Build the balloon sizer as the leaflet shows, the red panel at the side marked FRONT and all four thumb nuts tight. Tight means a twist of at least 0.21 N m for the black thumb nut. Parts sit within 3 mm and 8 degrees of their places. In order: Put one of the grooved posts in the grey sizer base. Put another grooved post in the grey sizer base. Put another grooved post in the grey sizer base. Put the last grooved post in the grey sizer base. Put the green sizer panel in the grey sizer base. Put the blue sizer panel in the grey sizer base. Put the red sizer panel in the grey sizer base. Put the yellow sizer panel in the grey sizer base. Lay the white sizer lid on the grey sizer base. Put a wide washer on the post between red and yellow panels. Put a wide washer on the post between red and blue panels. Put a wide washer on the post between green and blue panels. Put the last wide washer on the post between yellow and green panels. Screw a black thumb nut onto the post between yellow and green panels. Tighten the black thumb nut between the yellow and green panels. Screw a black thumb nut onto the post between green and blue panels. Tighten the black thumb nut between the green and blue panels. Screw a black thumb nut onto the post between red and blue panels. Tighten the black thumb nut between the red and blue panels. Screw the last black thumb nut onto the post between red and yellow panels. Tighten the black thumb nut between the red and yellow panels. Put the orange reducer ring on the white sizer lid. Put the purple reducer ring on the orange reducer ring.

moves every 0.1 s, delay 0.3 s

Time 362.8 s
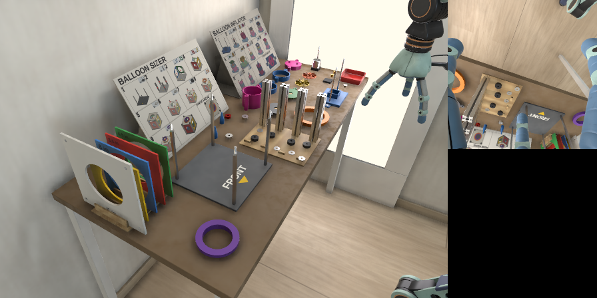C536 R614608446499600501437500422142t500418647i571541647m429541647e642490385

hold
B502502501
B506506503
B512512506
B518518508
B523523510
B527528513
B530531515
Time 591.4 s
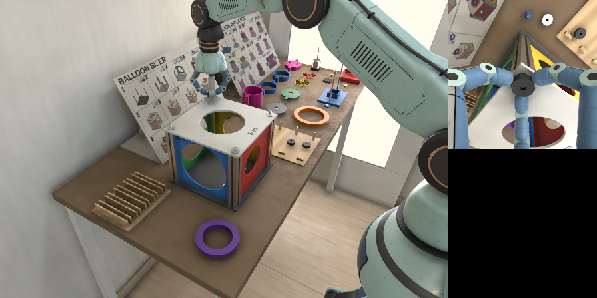C536 R487620480499600501594501467028t500479632i519511632m480511632e542535416

R500499500500444500500t500499501
R500500500500443500500
R500500500500443500500m499501500
R500500500500443499500
R500500500500444499500
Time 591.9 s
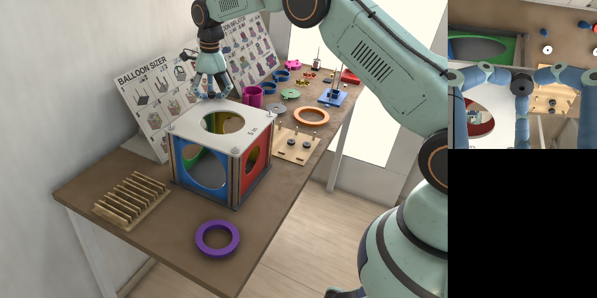C536 R488621480499600501575500566030t500477632i520512632m480511632e542535416

R500500500500444500500
R500500500500444500500
R500500500500443500500
R500500500500443499500
R500500500500444499500
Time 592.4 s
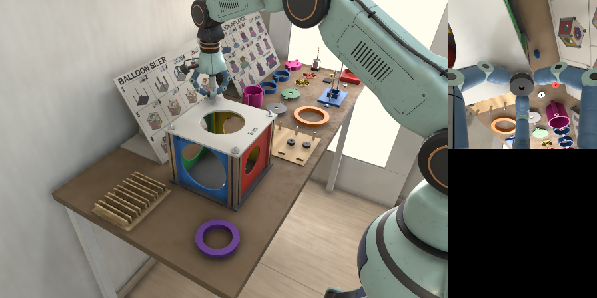C536 R488621480499600501476499597031t500476633i520512632m479512632e542535416

R499500500500444500500
R500500500500444500500
R500500500500444499500
R500500500500443499500
R500500500500444500500
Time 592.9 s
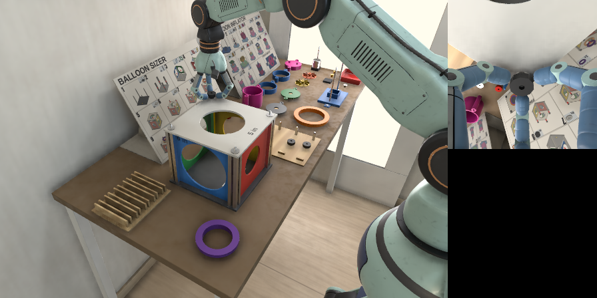C536 R488621480499600501401499514032t500476633i520512632m479512632e542535416

R500500500500443500500
R500500500500443499500
R500500500500443499500
R500500500500444500500
R500500500500443500500
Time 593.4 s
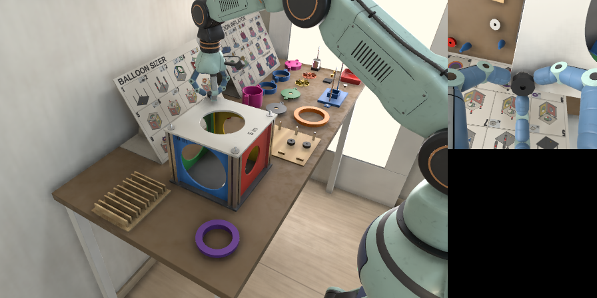C536 R488621480499600501433500425032t500476633i520512632m479512632e542535416

R500500500500444500500
R500500500500448500500
R500500500500467500500
hold
hold
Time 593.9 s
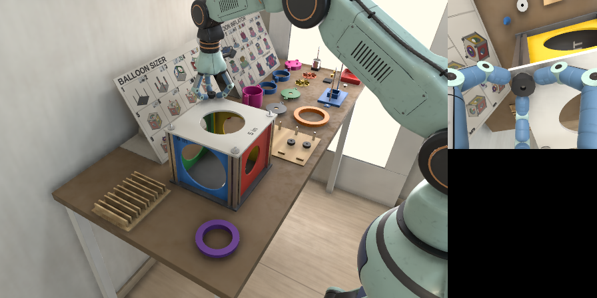C536 R488621480499600501533501406032t500476633i520512632m479512632e542535416

R500500500500500500500
hold
Rt500505500i496498500m504498500
R500500500500502500500
R500500500500504500500t500505500i496498500m504498500
R500501500500510500500t500504500i500501500m504498500
R500501500500517500500t500500499i498499499m501499499
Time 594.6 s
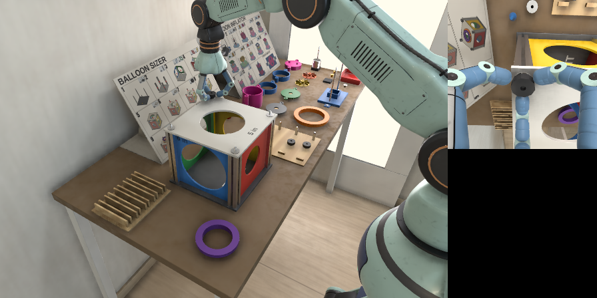C536 R488621480499600501550501413026t500480633i518511633m481511632e542535416

R500501500500527500500t500502497i493497496m505496496
R500501500500537500500t500504496i490495494m507495494
R500500500500546500500m507495496
R500499500500551500500t500505498i491495495m508495496
R500499500500554500500t500505497i490495494m508494495
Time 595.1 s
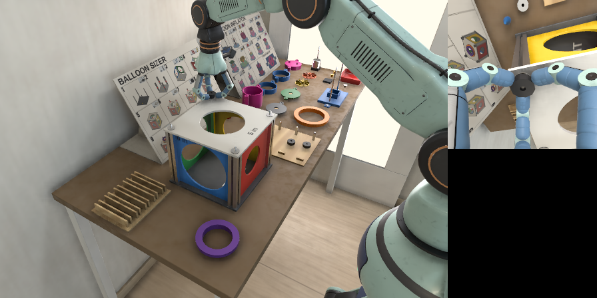C536 R488621480499600501510501400022t500481631i517510632m483510631e542535416

R500500500500555500500t500506497i489495494m509494495
R500500500500555500500
R500499500500553500500
R500499501500544500500
R500500500500534500500
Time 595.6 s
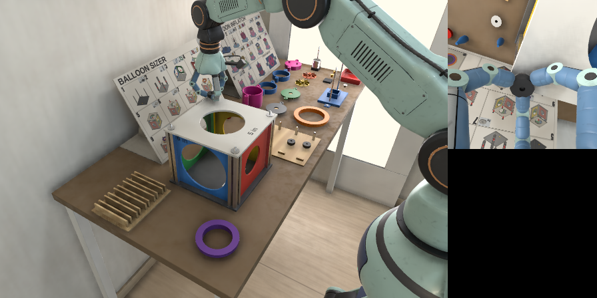C536 R488621480499600501421500439021t500481632i517509632m484510632e542535416

R500500500500530500500t500504498i492498496m504495497
R500499500500529501500
R500500500500529501500
R500500500500529500500m505494496
R500500500500529500500m504494497
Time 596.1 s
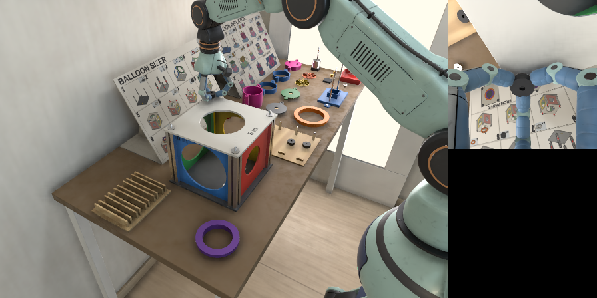C536 R488621480500600501400500498022t500481632i517509632m485510632e542535416

R500500500500529500500m504494496
R500500500500529500500t500505497i491497495m505493495
R500500500500529500500t500506496i490496494m506492494
R500500500500529500500t500507496i489496494
R500499499500528500500
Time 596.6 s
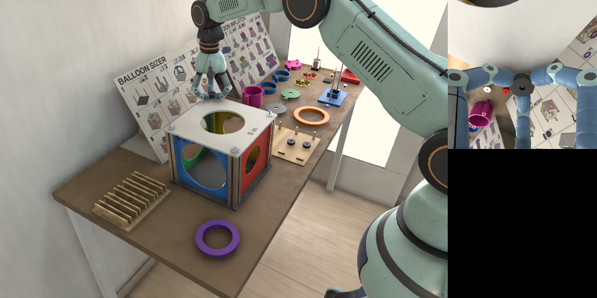C536 R488621480499600501414499551022t500481632i517509632m485511632e542535416

R500499499500521500500m506491495
R500499500500514500500
R500499499500511501500
R499500499500510501500
R499500500500510500500i488498493m505490494
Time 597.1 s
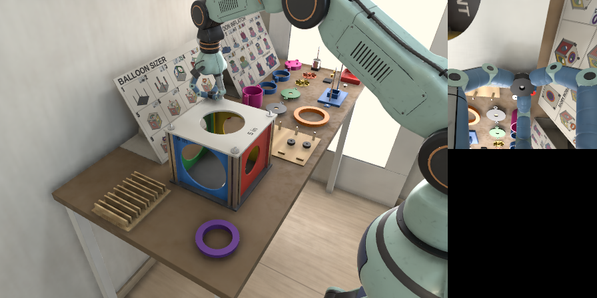C536 R488621480500600501446499584021t500481632i517508632m485511631e542535416

R499499500501510500500
R499499500501510500500
R499500500500510500500
R499500501500510500500i487500494m506493495
R500499501500510500500
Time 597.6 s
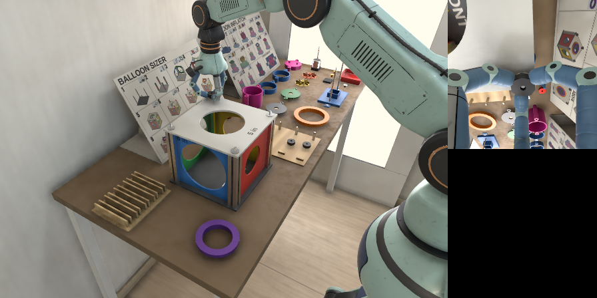C536 R488621480499600501464499593021t500481632i518507632m484508631e543535416

R500499501500510500500
R500500501500511500500
R500500501500518500500
R501499501500525500500i489503495m507490495
R501499500500521500500
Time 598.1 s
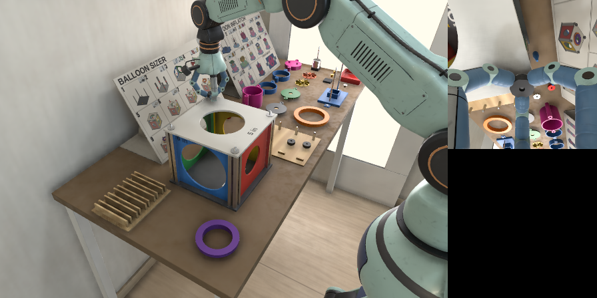C536 R487621480499600501483499598021t500482632i517505631m483510631e542535416

R501500500500514500500
R501500501500511500500i488505495m506488494
R501500501500510500500
R500500500500496500500
hold
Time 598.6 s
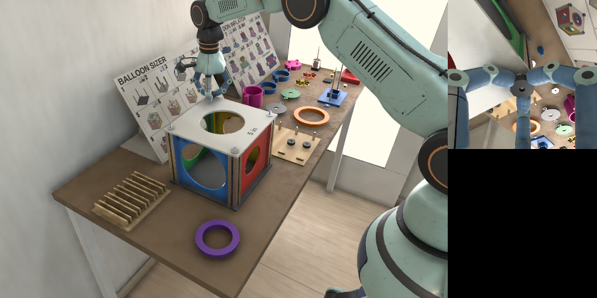C536 R487621480500600501513499599020t500482632i517505631m484511632e542535416

hold
R501500500
hold
Rt500503498i494501498m504494497
R501499500t500501500i499500500m501499500
R501497500t500498500i501501500m499501500
R501493500t500496500i503503500m496501500
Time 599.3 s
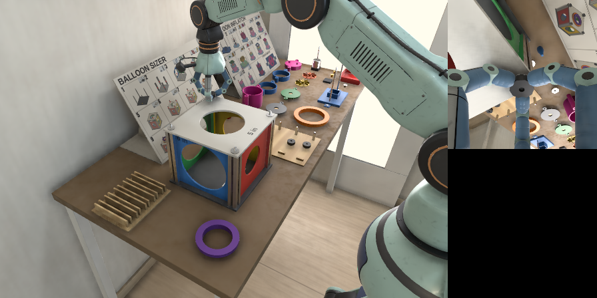C536 R487621480500600501511499599021t500482632i516506631m483510632e542535416

R505488503500497500500t500494500i504505500m495502500
R511485509500489500500t500495500i504506500m495502500
R518490514500478500500m498501500
R526501519499467500500
R531513521499461500500i500501500
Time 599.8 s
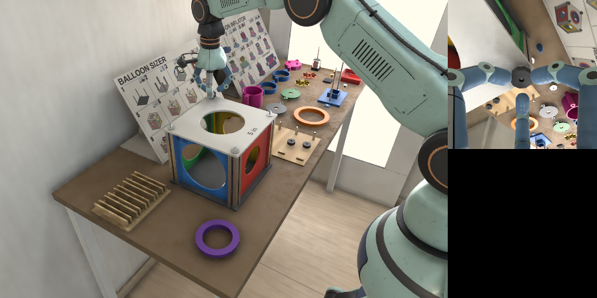C536 R489617481500600501507499600031t500476632i520509632m479512632e543534416

R533523520500458500500
R532529516500456500500
R529532512500456500500
R526534507500456500500
R523536501501456500500
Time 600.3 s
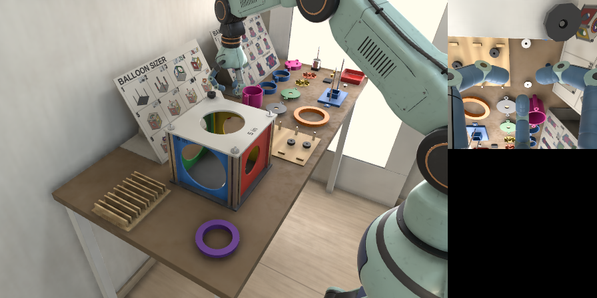C536 R506624492499600500436499576035t500474632i522513632m478513632e551534422

R521538496501456500500
R518537492500457500500
R516537491500459500500
R515536490500464500500
R513532490500473500500
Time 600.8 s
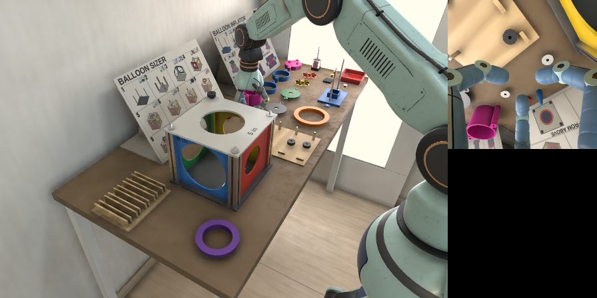C536 R519645492499600500400499503035t500474632i522513632m478513632e554538426

R509523493501485500500
R505513496501493500500
hold
hold
R500500500
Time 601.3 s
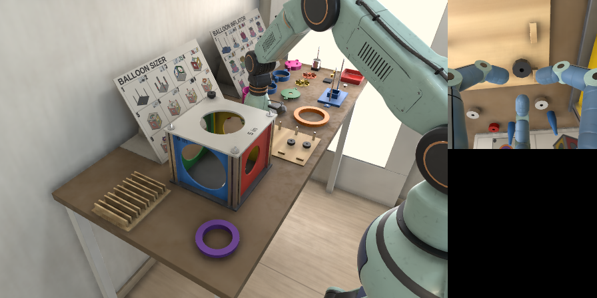C536 R524659488499600501408499462035t500474632i522513632m478513632e554541428

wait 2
R500503500
R499505500
R499509501
R499513501500500499500
R499515501
R499514501500499500500
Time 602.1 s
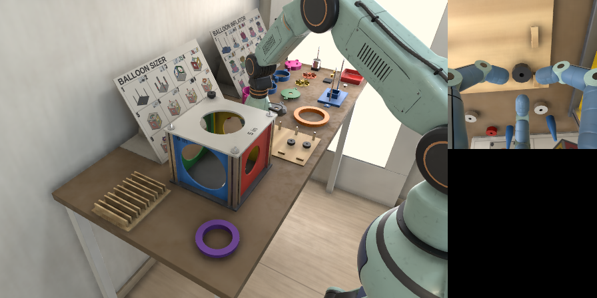C536 R525661488499600501408499461035t500474632i522513632m478513632e554542429

R500510501
R500506500
R500503500
hold
hold
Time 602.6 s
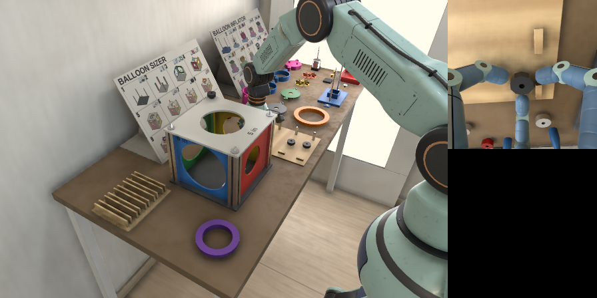C536 R524668489500600500408500460035t500474632i522513632m478513632e553548431

hold
Rt500505500i496498500m508495500
hold
R500499500i496498500m504498500
Rt500503500i496498500m503498500
Rt500498500i496498500m500499500
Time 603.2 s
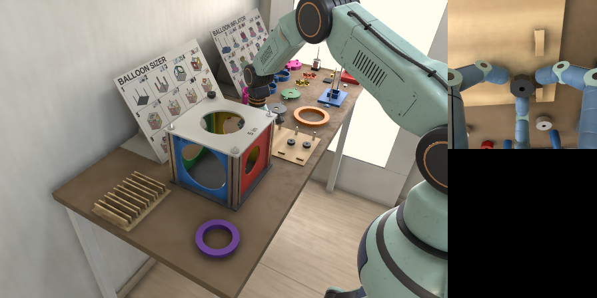C536 R524669489500600500408500460033t500475632i521512632m479512632e553548431

Rt500500499i498498498m503498498
Rt500503498i495497496m507496496
Rt500507497i493496495m509495494
Rt500506497
Rt500507497i493495497m507496497
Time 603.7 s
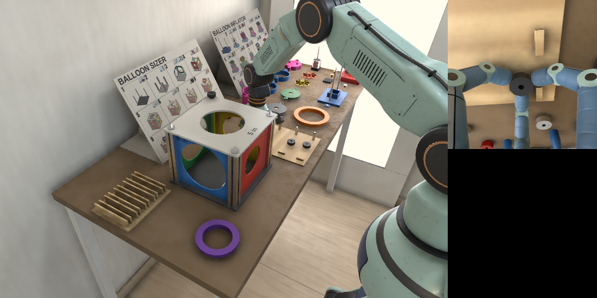C536 R524668489500600501408500460023t500478632i517510632m485508632e553548431

Ri493495496m505497498
Ri493494496
Rm505496497
hold
hold
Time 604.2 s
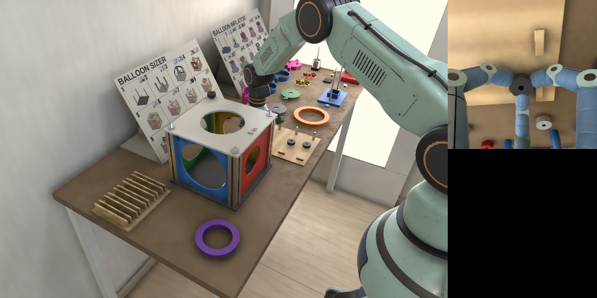C536 R524668489500600500408500460019t500480632i516510632m488507631e553548431

R499494500
R498486500500499500500
R496473499500495500500
R494462499500490500500
R491454498500483500500t500507496i494494496m505495497
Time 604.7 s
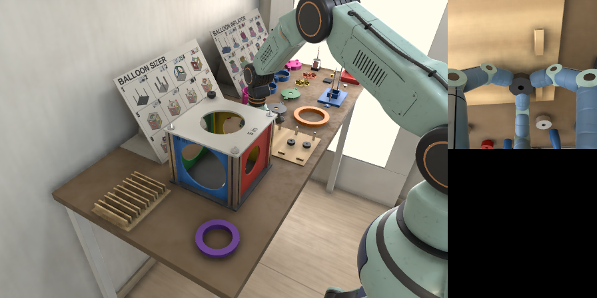C536 R524668489500600501408500460019t500480632i516509632m488507631e553547430

R488452498499477500500
R486451498499474500500
R485450496500473500500
R483451493500472499500
R481455490499472499500
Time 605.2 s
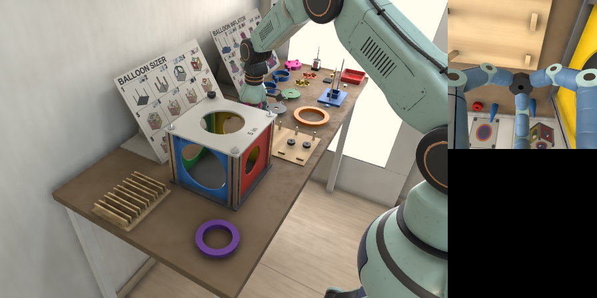C536 R519644488499600500425500434019t500480632i516509632m488507632e554532423

R476462484499471500500
R471471477500470500500
R467479471500470500500
R465487467499471500500
R464493465499471500500
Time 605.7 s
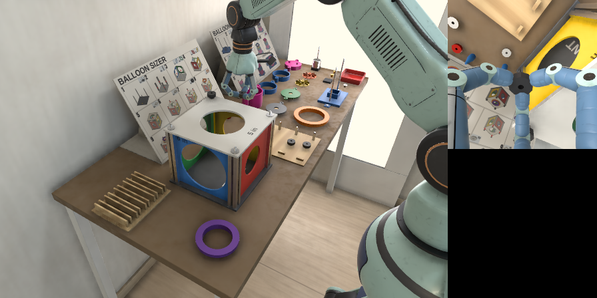C536 R510621482500600500465500406019t500480632i516509632m488507632e553524415

R462495464500470500500t500506496i494494496m505494495
R462496464500470500500
R463498465499471501500
R462499465499472501500
R463498465499474500500
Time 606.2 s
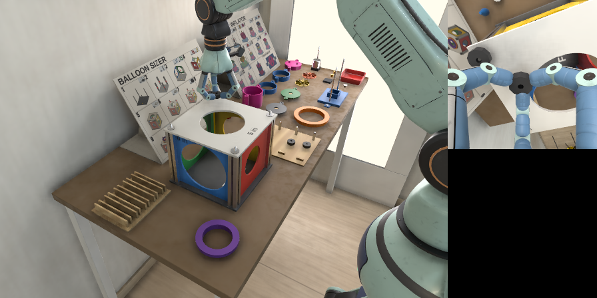C536 R488613462500600501528501404020t500479632i516508632m487508633e544520403

R464498465500479500500i494497496m506492495
R467499468500486501500
R475499477499492501500i495498497m504493496
R484499486499495500500t500506497i497498499m503494497
R493500493500497500500
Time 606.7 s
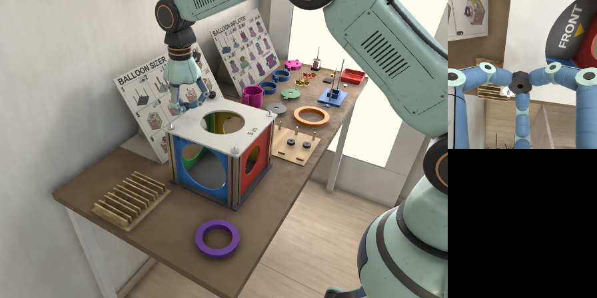C536 R469612445500600500566500425021t500479632i517507632m486508632e537522397

hold
R500500500
hold
hold
hold
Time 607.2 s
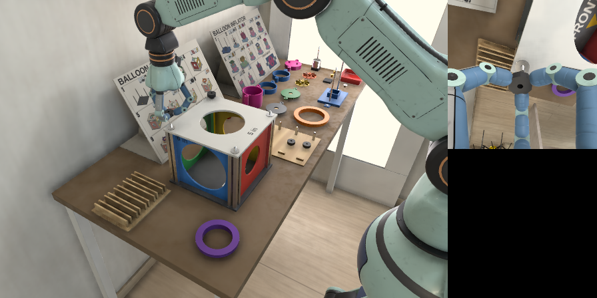C536 R462612437500600500573500432022t500479632i516508632m485508633e533524394

R501501500
R501503499
R501504499
R501504499
R501505499
R500505499
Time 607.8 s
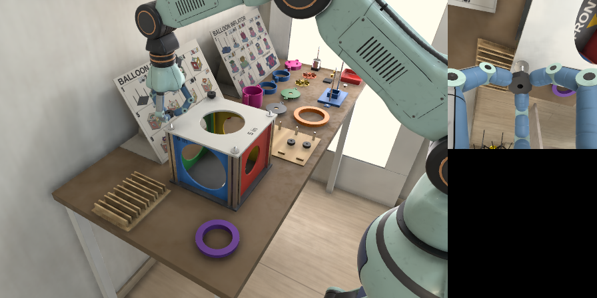C536 R462613437500600500573500432022t500479632i516508632m485508633e533524394

R500505500
R500505500
R500505500
R500505500
R500505500
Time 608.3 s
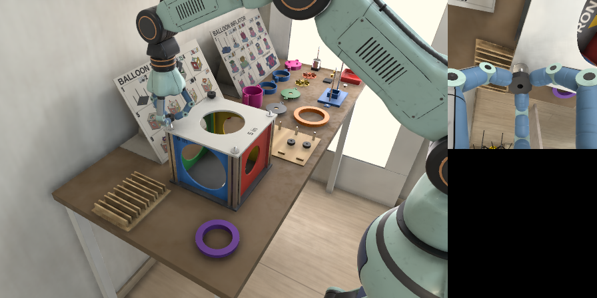C536 R462616437500600500573500432022t500479632i516508632m485508633e532525394

R500504500
R500504500
R500505500
R500504500
hold
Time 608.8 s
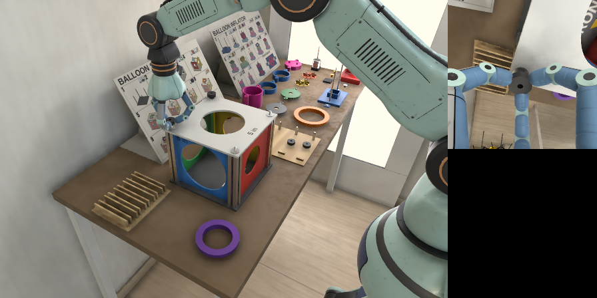C536 R462618437500600500573500432022t500479632i516508632m485508633e532526395

Rm505494496
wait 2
R499500500500512500500
R499500500500527500500
R499501500500541500500
R499501500500552500500t500507496i495497497m506493495
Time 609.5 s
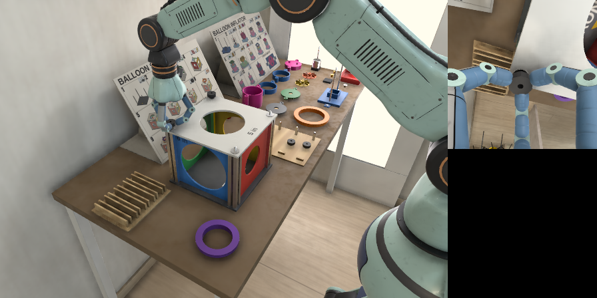C536 R462619437499600500571500430021t500479632i517508632m485508633e532526395

R498500500500557500500i494496496m506492494
R498500500500559500500t500508496m507492494
R498500501500559500500
R499500501500558500500t500507496
R499500501500558500500i494497496
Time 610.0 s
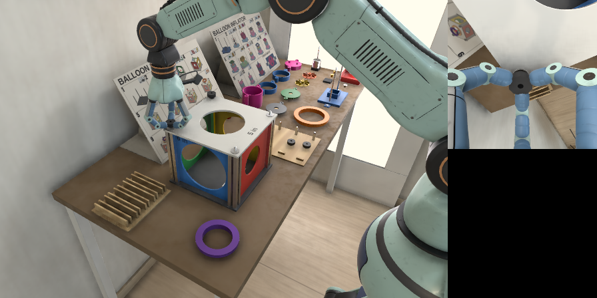C536 R461620436499600500479500402021t500479632i517508632m486508632e531526395

R499500501500558500500
R499500501500559500500
R499500501499558500500
R500500501499557500500
R500500501500557500500i494497497m506492495
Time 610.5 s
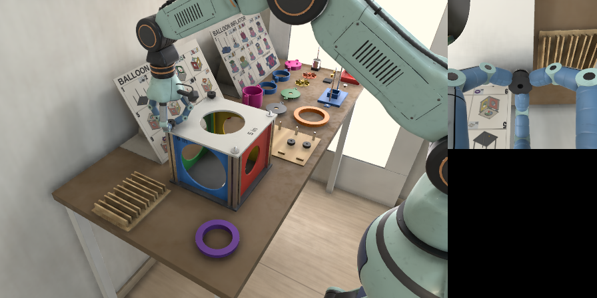C536 R461620437499600500406499466021t500479632i516508632m486508632e531527395

R500500501500559500500
R500500501500558500500
R501500501500558500500
R501500500500559500500
R501500500500558500500
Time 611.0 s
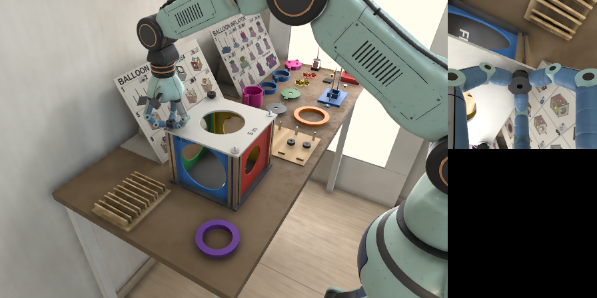C536 R461620438499600500435499576021t500478632i516508632m485507632e531527396

R501500500500558500500
R500500500500558500500
R500501499500558499500
R500501499500559500500
R500500499500559500500
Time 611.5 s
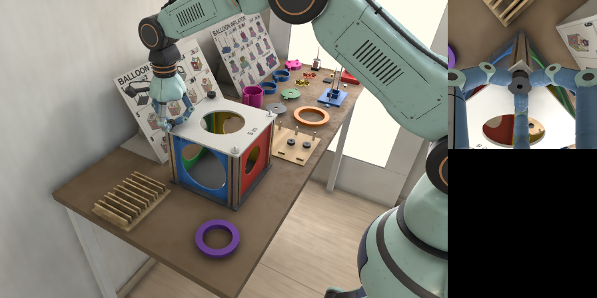C536 R462620438499600500529500596021t500478632i515508632m485507632e532527396

R500500499500558500500
R499500499500557500500i496496497
R499500499500552499500
R499500499500545499500
R499500500500528500500
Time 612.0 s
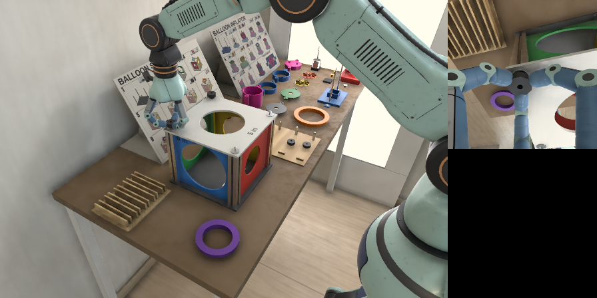C536 R462620437499600500600501505021t500479632i515509632m485507632e532526395

hold
hold
hold
R498500501501497500500t500504498i498498498m504496497
R497500501501493500500t500499500i499500500m501500500
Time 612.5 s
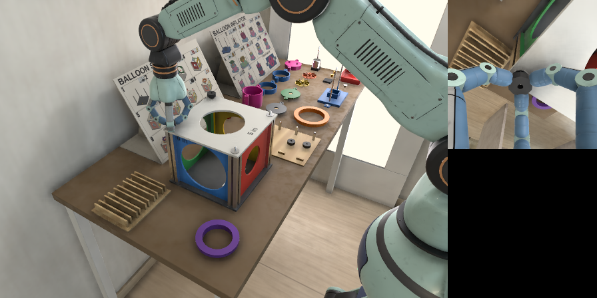C536 R462620437499600499593501462021t500479632i516508632m485507632e532526395

R497500501500481500500t500497500i502501500m498501500
R498501501500467500500t500495500i503501500m496501500
R498501501500455500500t500497500
R499501501500447500500t500499500
R500500500500444500500t500501500
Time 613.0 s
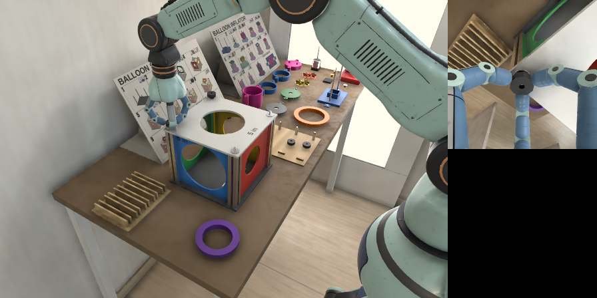C536 R462620437499600500598501482026t500477632i517512633m483509633e532527395

R501500500500443500500i501500500
R500500500500443500500
R500500501500443500500i501501500m499502500
R500500500499443500500i501501500
R500500500499444500500
